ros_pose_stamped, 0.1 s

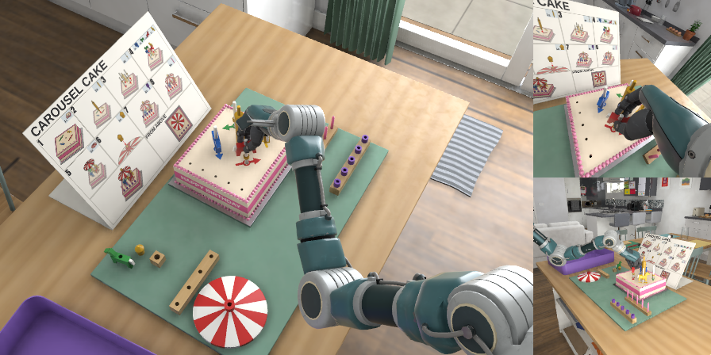R 90 -781 156, 34 -13 -93, -27 -96 4, 9, tips 15 35 124, 24 59 125, 6 59 125, -10 43 56, -22 42 51. Base. Camera 428 -89 1143, -28 -49 -82, -87 49 0
pose: {position: {x: 0.0905, y: -0.7814, z: 0.1561}, orientation: {x: 0.975, y: -0.129, z: 0.178, w: 0.044}}
gripper: {position: 0.0093}
thumb: {thumb_x: 0.0151, thumb_y: 0.0347, thumb_z: 0.1242}
index: {index_x: 0.0238, index_y: 0.0594, index_z: 0.1253}
middle: {middle_x: 0.0058, middle_y: 0.0586, middle_z: 0.1252}
ring: {ring_x: -0.0104, ring_y: 0.0429, ring_z: 0.0560}
little: {little_x: -0.0221, little_y: 0.0422, little_z: 0.0508}
base: {forward: 0.0000, left: 0.0000, turn_left: 0.000}

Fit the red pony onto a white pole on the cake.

pose: {position: {x: 0.0911, y: -0.7815, z: 0.1503}, orientation: {x: 0.975, y: -0.129, z: 0.178, w: 0.043}}
gripper: {position: 0.0000}
thumb: {thumb_x: 0.0158, thumb_y: 0.0478, thumb_z: 0.1202}
index: {index_x: 0.0229, index_y: 0.0539, index_z: 0.1235}
middle: {middle_x: 0.0062, middle_y: 0.0512, middle_z: 0.1224}
ring: {ring_x: -0.0105, ring_y: 0.0431, ring_z: 0.0560}
little: {little_x: -0.0214, little_y: 0.0413, little_z: 0.0513}
base: {forward: -0.0002, left: -0.0001, turn_left: 0.000}
